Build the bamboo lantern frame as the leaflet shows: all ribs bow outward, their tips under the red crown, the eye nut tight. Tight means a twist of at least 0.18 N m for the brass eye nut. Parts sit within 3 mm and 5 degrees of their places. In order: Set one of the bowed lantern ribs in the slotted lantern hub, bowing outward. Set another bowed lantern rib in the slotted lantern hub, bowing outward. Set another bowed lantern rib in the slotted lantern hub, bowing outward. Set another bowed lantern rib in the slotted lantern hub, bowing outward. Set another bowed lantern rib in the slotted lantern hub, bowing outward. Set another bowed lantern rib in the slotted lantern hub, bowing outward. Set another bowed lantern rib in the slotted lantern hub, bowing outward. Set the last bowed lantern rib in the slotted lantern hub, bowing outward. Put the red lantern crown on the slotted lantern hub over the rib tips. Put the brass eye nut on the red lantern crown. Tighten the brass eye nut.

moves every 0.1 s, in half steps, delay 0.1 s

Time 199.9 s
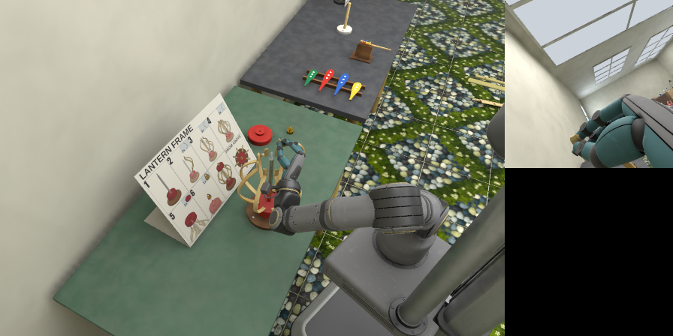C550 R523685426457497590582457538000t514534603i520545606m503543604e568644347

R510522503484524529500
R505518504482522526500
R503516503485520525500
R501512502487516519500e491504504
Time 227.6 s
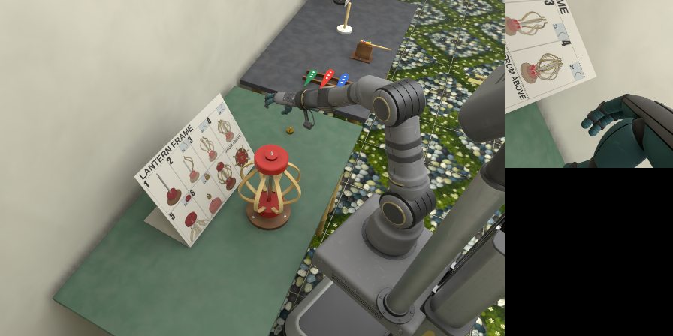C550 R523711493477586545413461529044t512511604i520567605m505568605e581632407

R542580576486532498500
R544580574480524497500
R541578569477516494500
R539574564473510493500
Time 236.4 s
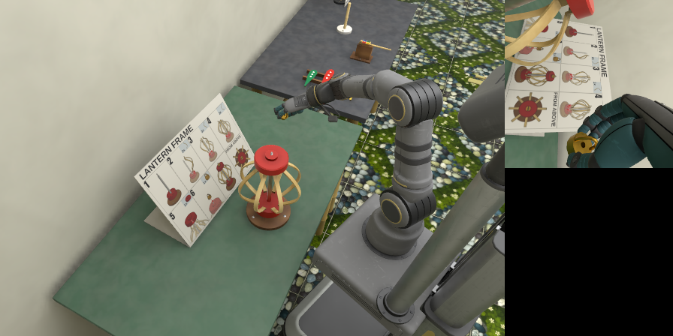C550 R529705478469585544406480472020t513522604i520555605m504553605e588629403

R476438398499458487500
R476444396494460484500
R476450396491462481500
R476458398488464476500
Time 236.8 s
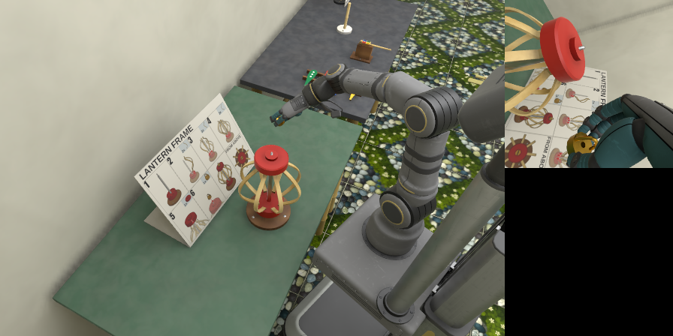C550 R523692456464587535417488445020t513522604i520555605m504553605e592626392

R474464404486466474500
R476472413483468471500
R476480421483470471500
R479488432481472470500
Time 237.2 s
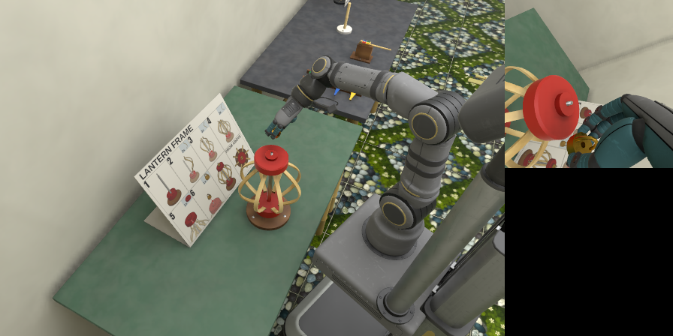C550 R519686437473594521430496429020t513522604i520555605m504553605e594625388

R482494445481476470500
R486498461481478470500
R488504474483480472500
R492508485485482477500
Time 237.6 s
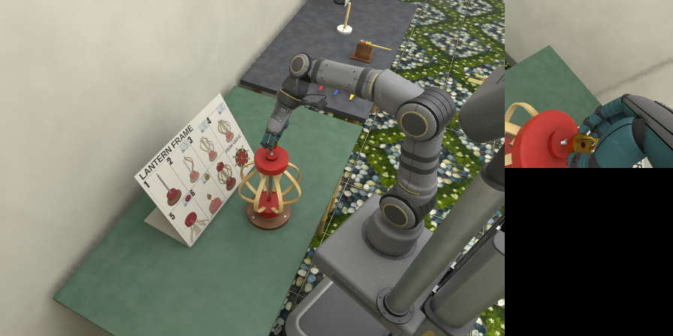C550 R516685427490599507441499419020t513522604i520555605m504554605e589626391

R494508492488486482500
hold
R500502500
hold
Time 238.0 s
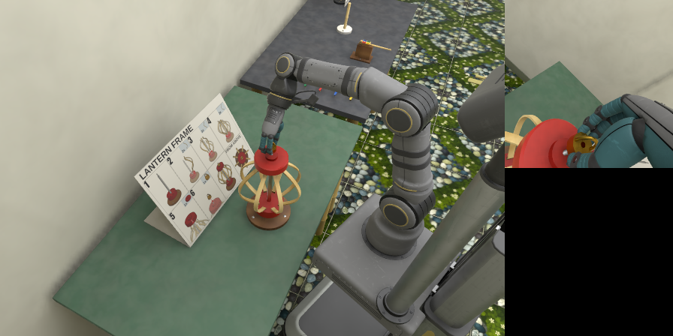C550 R515686425500600500448500415020t513522604i520555605m504554605e583628396

R501500502500500500500
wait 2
R501502502
R503506505
R503510505
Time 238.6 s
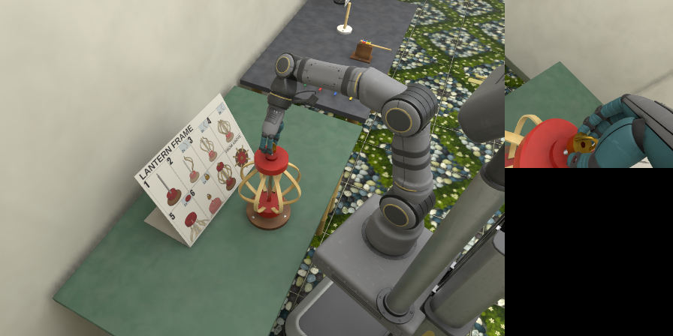C550 R516687425500600500448500415020t513522604i520555605m504554605e583628397

R501514502
R500514500
R500512500
R499510502
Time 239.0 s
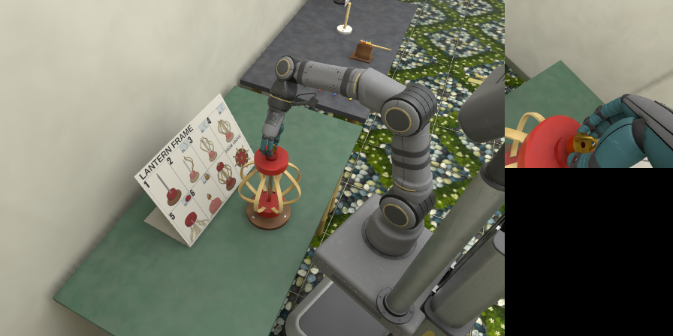C550 R516689426500600500448500415020t513522604i520555605m504554605e583629397

R501508502
hold
hold
R499500502500542500500
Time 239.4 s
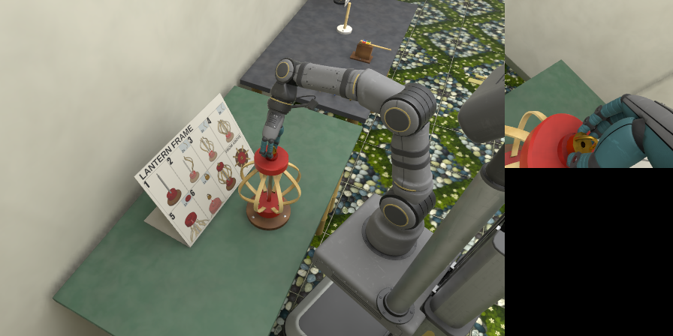C550 R516691426500600500448500415020t513522604i520555605m504554605e582629397

R499500502501586498500
R502500501501614498500
R502500501500618500500
R501500502500620500500
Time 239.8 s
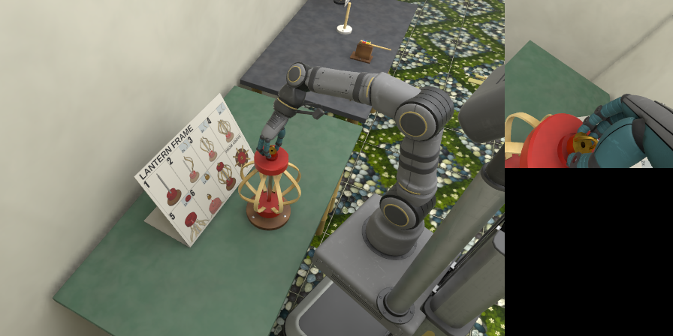C550 R516691426501600500423500437020t513521604i520555605m504553605e590626390

R501500502500620500500
R502500501500618500500
R500500500502614501500
R500500500502612501500
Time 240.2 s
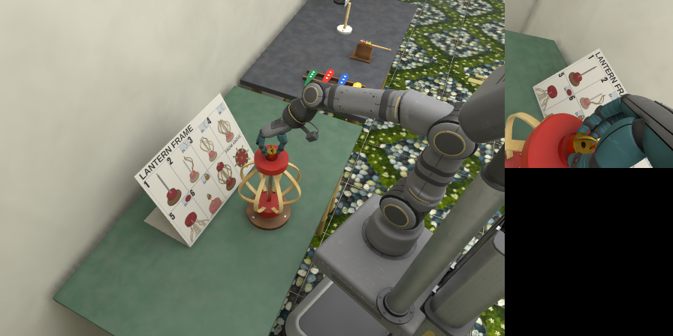C550 R516691426501600499402501517020t512522604i520555605m504554605e601625377

R500500500502612501500
R500500500501616498500
R500500500501618498500e438512454
R500500500501620498500
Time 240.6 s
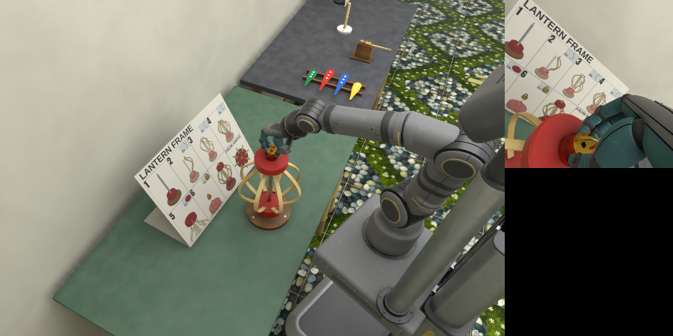C550 R516691426500600499438501578020t512522604i520555605m504554606e599627365

R500500500502620499500e416514490
R500498500502620501500e401522492
R500498500500620500500
R500500500500620500500
